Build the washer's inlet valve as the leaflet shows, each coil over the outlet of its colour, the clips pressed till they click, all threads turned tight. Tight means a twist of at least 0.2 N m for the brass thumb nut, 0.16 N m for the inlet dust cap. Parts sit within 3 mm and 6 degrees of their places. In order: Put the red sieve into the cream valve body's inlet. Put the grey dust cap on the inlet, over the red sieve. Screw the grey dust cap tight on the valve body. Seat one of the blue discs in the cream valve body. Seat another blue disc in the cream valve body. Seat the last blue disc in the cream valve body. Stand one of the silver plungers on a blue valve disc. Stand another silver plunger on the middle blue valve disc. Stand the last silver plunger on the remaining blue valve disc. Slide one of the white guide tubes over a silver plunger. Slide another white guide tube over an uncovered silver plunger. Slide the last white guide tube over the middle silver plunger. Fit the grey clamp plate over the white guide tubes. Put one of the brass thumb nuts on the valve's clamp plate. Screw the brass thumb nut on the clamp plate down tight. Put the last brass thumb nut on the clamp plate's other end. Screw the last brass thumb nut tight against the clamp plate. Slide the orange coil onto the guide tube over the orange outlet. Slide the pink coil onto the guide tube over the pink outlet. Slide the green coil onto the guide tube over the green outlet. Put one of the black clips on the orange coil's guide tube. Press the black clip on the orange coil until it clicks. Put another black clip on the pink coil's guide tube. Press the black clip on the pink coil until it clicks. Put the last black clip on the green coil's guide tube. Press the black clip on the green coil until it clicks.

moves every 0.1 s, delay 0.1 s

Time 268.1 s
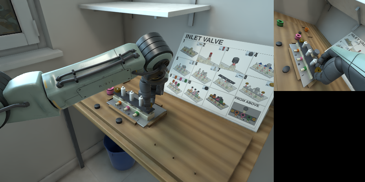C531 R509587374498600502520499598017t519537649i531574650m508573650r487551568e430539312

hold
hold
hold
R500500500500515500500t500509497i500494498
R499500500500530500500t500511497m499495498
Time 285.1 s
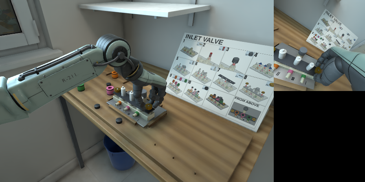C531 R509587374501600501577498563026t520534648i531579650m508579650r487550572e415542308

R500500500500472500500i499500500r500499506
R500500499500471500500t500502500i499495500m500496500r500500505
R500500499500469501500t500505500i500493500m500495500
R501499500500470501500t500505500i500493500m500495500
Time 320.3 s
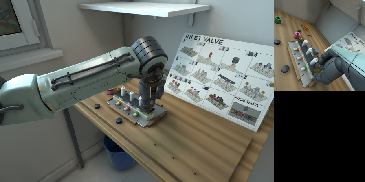C531 R509587374501600502520498598018t520536649i531574651m508573650r487548580e428539311

R499500499500503500500t501512497m500497498r500500496
R499500500500515500500t501508498m500497499
R499500500500528500500t501508498r500500496
R499499500500532500500t501509498
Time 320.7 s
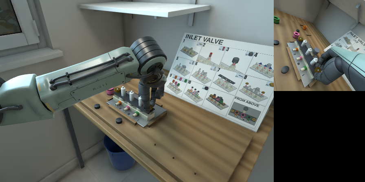C531 R509588374500600501542499591016t519538648i531573650m508574650r487548575e422541310

R499499500500530500500t502510497i499494498m500495498r500500497
R500500500500529499500t502511497r500501497
R500500500500528499500m499494497r500501497
R500499500500527499500r500501497
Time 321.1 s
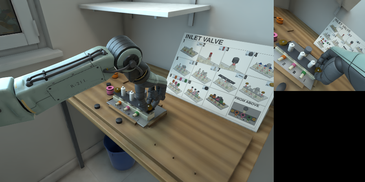C531 R509588374501600501577499563015t519539648i531573650m508574649r487549571e414542308

R500499500500527499500r500501497
R500499500500527499500
R500499500500527500500
R500499500500528500500m500496499r499502499
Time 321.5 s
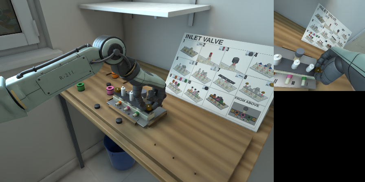C531 R509588374502600501596498526015t519539648i531573650m507574649r487550568e413542308

R500499500500529500500
R500500500500530500500
R500499500499525500500
R500499500499512500500
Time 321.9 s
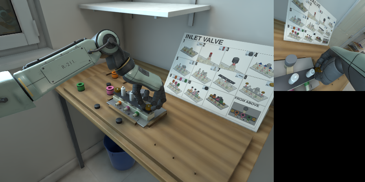C531 R509588374502600500599498487015t519539648i531573650m507573649r486552567e417541314

hold
R500499499500500500500
hold
hold
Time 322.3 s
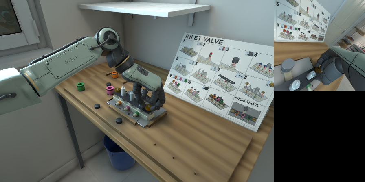C531 R509588374502600500598498481015t520539648i531573650m507573649r486552567e417541314

Rt501506498i499496499m500498499
R500499499500497501500t500501500i500499500m500499500
R500500499500486501500t500499500i500501500m500501500
R500500499500474500500
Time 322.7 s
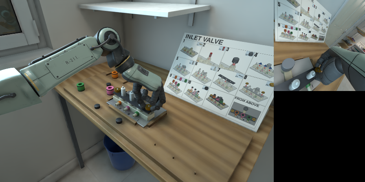C531 R509588374501600499600499491017t520537648i532574650m507574649r486552567e416541313

R500499499500470499500t500499500i500501500m500502500
R500500500501471500500i500501500m500502500
R500500500501472500500t499498500i500502500m500503500
R500500500501472500500m500502500
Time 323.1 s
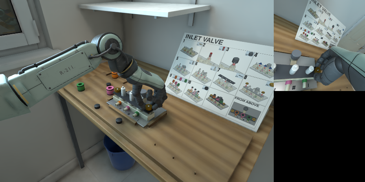C531 R509588374502600500592499540022t520535649i532577650m507577649r486552567e413542308

R500500500501473500500
R500499500501473500500t500501500i500501500r500499502
R500499500500473500500t500501500i499501500r500498506
R500500500500472500500t501500500m501501500r500499506
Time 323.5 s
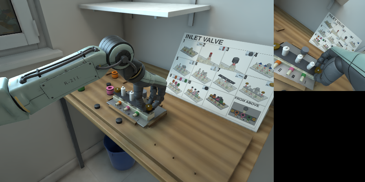C531 R509587374502600501571498570023t519535649i531578650m507577650r486551570e415542308

R500501500500472500500t500501500i499498500m501500500r501498510
R501500499501470500500t500504500i500494500m500496500
R501500499500468501500
R501499500500474501500t499500500i500498500m500495500
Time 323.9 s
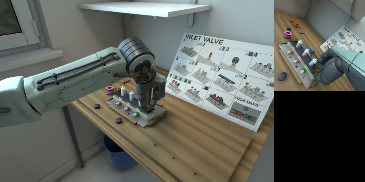C531 R509588374502600502531498595019t520537649i531575651m508575650r487549579e424540310

R500500500500487501500t500502499i499497499m501500500
Rt500508498i499495498m500499499r500500498
Rt501513497i499493498m500497498r500500496
R499500500500507500500t501513497i499493498m499496498
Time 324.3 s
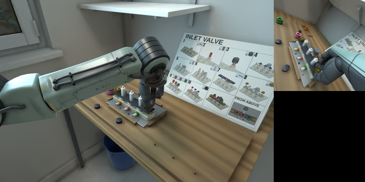C531 R509588374501600502522498598016t519538648i531573650m508574649r487549577e428539311

R500500500500521500500i499492498m500495498r500500496
R500500500500531500500r500500497
R499499500500531500500r500500497
R499500500500529499500t502512497r500501497
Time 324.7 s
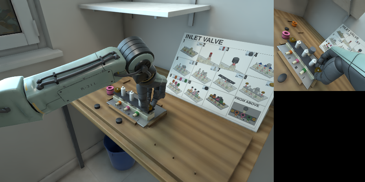C531 R509588374501600501556499583015t519539648i531573650m508574649r487549573e419541309

R500500500500529499500
R500499500500528500500r500501497
R500500500500527500500
R500500500500526499500r500501497
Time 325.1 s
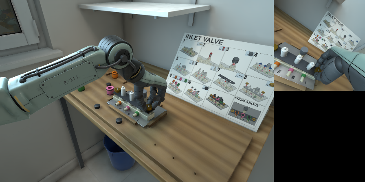C531 R509588374501600501588498547015t519539649i531573650m508574649r487550569e413542307

R500500500500527499500
R500500500500528500500
R500500500499528500500
R500500500499529500500
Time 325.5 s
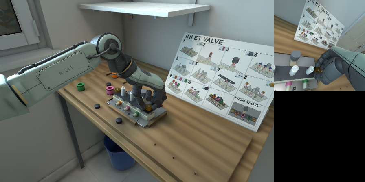C531 R509588374502600500599498511015t520539649i531573650m508574649r487551568e414542310

R500500500500530500500
R500500500500520500500
R500499500500507500500
hold
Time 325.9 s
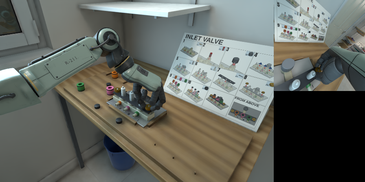C531 R509588374502600500598498481015t520539649i531573650m508574649r487551568e417541314

Rt503512496r499501500
Rt502510497i498493498m499496499
Rt501504499i499497499m500498499r500500499
R500500499500499501500t499500500i501500500m500501500r501499500
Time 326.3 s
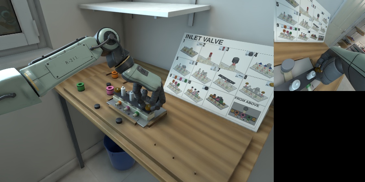C531 R509588374502600500598498481016t520538648i531573650m508574649r486552567e417541314

R500500499500489501500t500499500i500501500
R500500500500476500500i500501500m500501500
R500500499500470499500t500499500m500501500
R500500499500470499500t499498500i500502500m500503500
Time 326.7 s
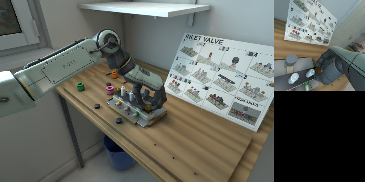C531 R509588374502600500598498517020t520536649i532575651m508576649r487551568e414542310

R500499500500472500500t499497500i500503500m500504500
R500500500501473500500m500503500
R500500500501473500500t500499500i500502500m501500500r500500501
R500500499501473500500m500499500r500498506
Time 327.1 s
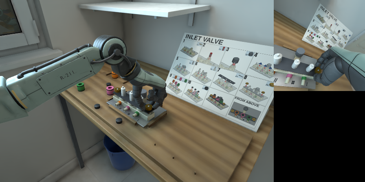C531 R509588374502600501582498557025t519533649i532578651m509578649r487550568e413542307

R500499500501473500500i499501499r500499506
R500499500500472500500r500499507
R501500500500472500500t500501500i499498500r500499507
R501501500500471501500t500504500i500495500m500497500
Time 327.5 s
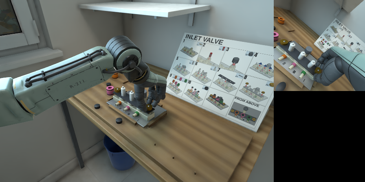C531 R509588374502600502556498583025t519534649i531578650m508578649r487549577e418541309

R500501499500468501500t500505500m500496500
R500500499500471501500t500505500i500495500m500496500
R500499500500484501500t500499500i500499500m500499500
R500500500t500506498i499497499m500498499
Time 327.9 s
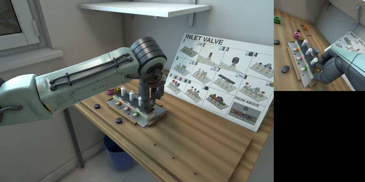C531 R509588374501600502520498598019t520536649i531574650m508574650r487548579e428540311

Rt501516495i499493497m500495497r500500497
R499500500500505500500t502523492i498489496m499491496r500500496
R500499500500518500500
R500499500500529500500r500500496
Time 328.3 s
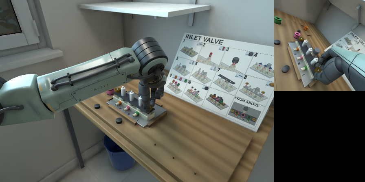C531 R509588374500600502538498593014t520539648i531573649m507573649r487548575e425540310

R500499501500532500500i498489497
R500499501500530499500r500500497
R500499500500529499500r500501497
R500499500500528499500
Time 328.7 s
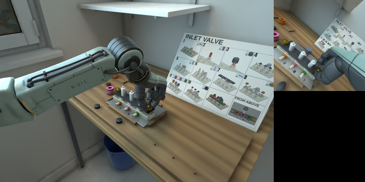C531 R509588374501600501576498565014t519539648i531573650m507573649r487549571e415542308

R500499500500527499500i498489496r499501497
R500499500500526500500
R500499500500527500500
R500499500500528500500r500502499
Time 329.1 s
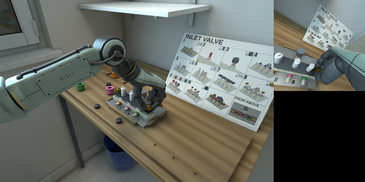C531 R509588374502600501594498534014t519539648i531573650m507573649r486549569e413542308

R501499500499528500500
R501499500499529500500
R500499499500530500500
R500499499500523500500
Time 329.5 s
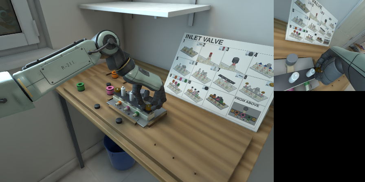C531 R509588374502600500599498486014t518539648i531573650m507573649r486551568e416541313

hold
hold
R500499499500500500500
hold
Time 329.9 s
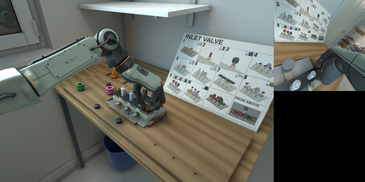C531 R509588375503600500598497481014t518539648i531573650m507573649r486551568e417541314

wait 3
Rt503511497i499494498m500495498
R500499498500498501500t500501500i500499500m500499500
R500499498500486501500t500499500i500501500m500501500
R500500498500474501500
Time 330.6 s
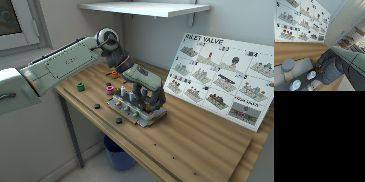C531 R509588374502600500600498490017t518537648i531574650m507574649r486551568e416541313

R500499498500470500500t500500499i500501500m500501500
R499500499500470500500i500501500m500502500
R500500500500471500500t499499500i500502500m500502500
R500500500501472500500t499499500m500502500
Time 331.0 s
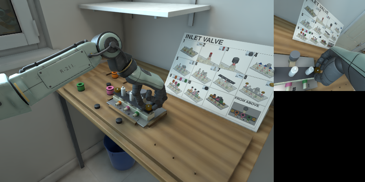C531 R509588374501600500594499534021t518536648i531576650m507576649r486551568e413542308

R500500500501472500500m500501500
R500500499501473499500i500501500r500499502
R500500499501473500500t501499500r500498506
R500500500501472500500i500501500m501501501r500499506
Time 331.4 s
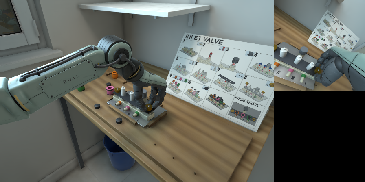C531 R509588374502600501575498566022t518535648i531577650m507577649r486551569e415542308

R500500500501471500500t502499501i500499500r500498509
R501500500500469501500t501503501i500495500m501497501
R501500500500468501500m500495500
R501499500500474500500t500505500i500495500m500494500
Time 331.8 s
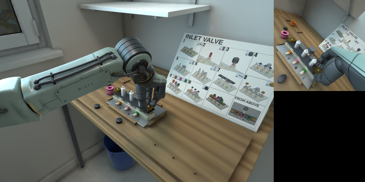C531 R509588374501600501537498593020t519535649i531575650m508576650r486548579e425540310

R500499499500487501500t500502500i499499500m500499500
Rt501510497i499495498m500497498r500500499
R499500500t502518494i498490496m499493496r500500496
R499500500500507500500t502523492i498487495m499490495
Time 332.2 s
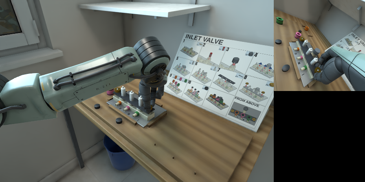C531 R509588374500600502520498598017t519538649i531574650m508574650r486548579e428539311

R499499500500521500500r500500496
R499499500500531500500m500490496r500500497
R500499500500532499500t505521493r500500497
R500499500500529499500t507521493r500501497
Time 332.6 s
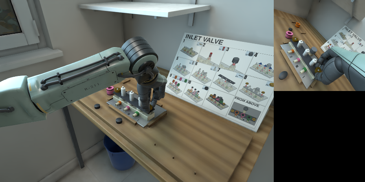C531 R509588374501600501556499583015t515539648i531573649m508574650r486548573e419541309

R500499500500528499500
R500499500500528499500t509522493m499488495r500501497
R500499500500528499500
R500499500500528500500t510522493i497490497r500501497
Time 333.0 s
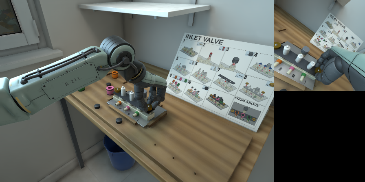C531 R509588374502600501583498556015t515539648i532572649m508574650r486549570e413542307

R500499500500527500500
R501499500500528500500
R501499499500529500500t510521493i498490497r500502499
R500499499500530500500
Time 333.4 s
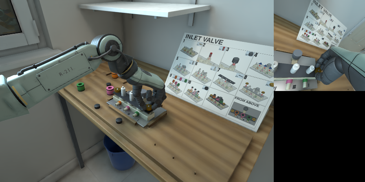C531 R509588374502600501599498511013t516539648i531571649m508574650r486551568e414542310

R500500498499530500500
R501499498499521500500
hold
Rt513522493i497492497m499487494
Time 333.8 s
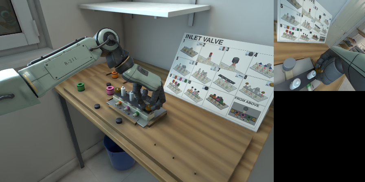C531 R509588375503600500598497482013t514539648i532569649m508575650r486552567e417541314

hold
R500500499500500500500
hold
Rt515522493
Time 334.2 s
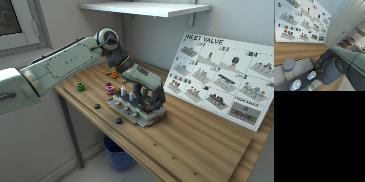C531 R509588375503600500599497483013t515539648i532569649m508574650r486552567e417541314

hold
R500500500500500500500
hold
Rt516522492
hold
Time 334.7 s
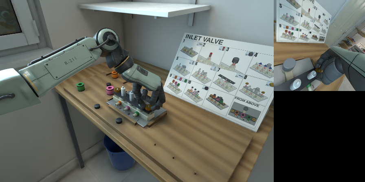C531 R509588375503600500599497484013t516539648i531570649m508575650r486552567e417541314

hold
R500500500500500500500
hold
hold
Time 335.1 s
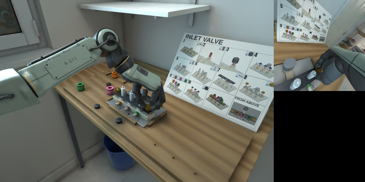C531 R509588375503600500599497485013t516539648i532570649m508575650r486552567e417541314

hold
R500500499500503501500t510515496i498494498m500491496
R501499497500502501500t503503499i499499499m500498499
R501499497499490501500t500499500i500501500m499500500
R500500497499476500500m500501500
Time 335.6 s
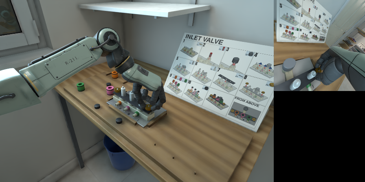C531 R509588375502600500600498491016t515538648i532571649m507575650r486552567e416541313

R499499497500471500500t501500500i500501500
R499500497501471500500t500500499i500501500m500502500
R500500499501472500500t500497500i500502500m500504500
R500500500500472500500t500497500
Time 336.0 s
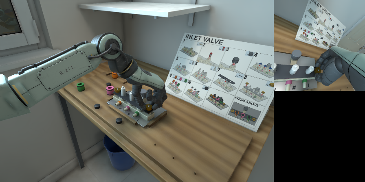C531 R509588374501600501594499535020t516536648i532574650m507578650r486552567e413542308

R500500500500473499500i499501499m500501500
R500500499501473499500
R500500499501473500500t501500500i500502500r500498503
R501499499500472501500i500502500
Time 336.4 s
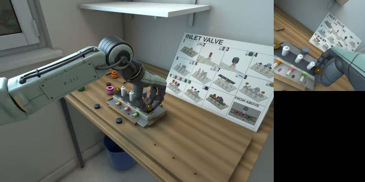C531 R509588374502600501571498570024t516534648i531576649m507579650r486551568e415542308

R500500500500471501500t503500501i499502501m501499500r500497512
R500500500500470500500t503503501i499497501m501495500
R500500499500468500500t502504501
R501500499500473501500t501505500i500494500m500494500
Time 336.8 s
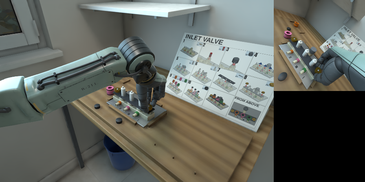C531 R509588374502600502531498595020t519536649i531575650m508576650r486548579e424540310

R501500500500487501500t500503499i500498499m500498499
R500500500t500511497i499494498m499495498r500500498
Rt500520494i498490497m499492496r500500496
R499500500500506501500t500518494i499491497
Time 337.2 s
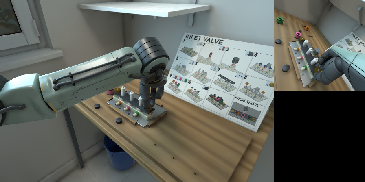C531 R509588374501600502520498598017t520538649i531573650m508574650r486548578e428539311

R500500500500517500500t500516495r500500496
R500500500500525500500t500517495i499491497m500492497r500500497
R500499500500528500500t501517495r500500497
R500499500500529499500t503516495i498493498r500501497
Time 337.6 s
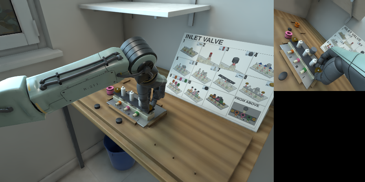C531 R509588374500600501551499586015t516539648i531571649m508575650r486549573e420541309

R500499500500528499500i498494498r500501497
R500499500500527499500t507515496r500501497
R501499500500528499500t508516496i498494498m499490496r500501497
R501499499500528500500t510519495i498493498m499488495
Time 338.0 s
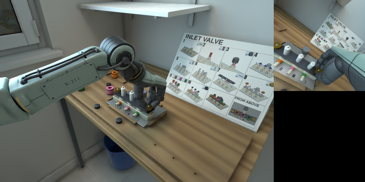C531 R509588374501600501585498552014t513540648i531570649m508575650r486550569e413542307

R501499499500528500500t511521493i498492497m499487494r500501498
R501500498500528500500t513521493r500501499
R501499498499529500500t514521493m500486494r500501499
R501499498499530500500t516521494
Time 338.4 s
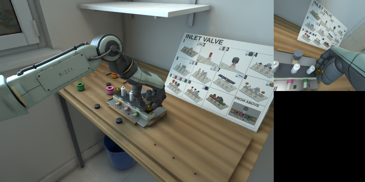C531 R509588375502600501598498518013t511540647i532569649m508576650r486551567e413542309

R501500497499530500500
R500500500500527500500t516522493i497489496m499489495
R500500501500516501500t516522493i496487496m499492497
R500500501499506501500
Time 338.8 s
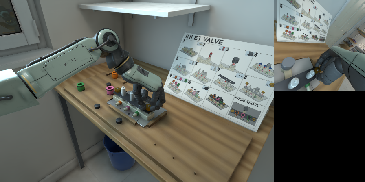C531 R509588374502600500598498482014t517539648i532572650m508572649r486552567e417541314

R500500499
hold
Rt508516495i498492497m500493497
Rt502505499i499497499m500498499
R500500499500497500500t499500500i500501500m500501500
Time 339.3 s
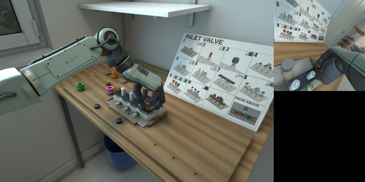C531 R509588374502600500598498482014t518539648i532572650m508572649r486552567e417541314

R500500499500485500500t500499500
R499500499500474501500i500501500m500501500
R500500499500470500500t500499500i500501500m500501500
R500501499500471500500t500497500i500503500m500504500
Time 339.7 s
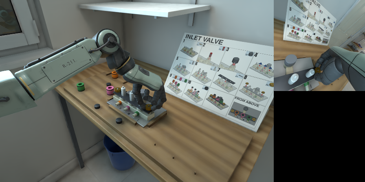C531 R509588374502600500599498515019t517536649i532575650m508574650r486552567e414542310

R500500500501472500500t500496500i499504500m500505500
R500500500501472500500
R500500500501473500500t501500500m500501500r500499504
R500500500501473500500r500499506
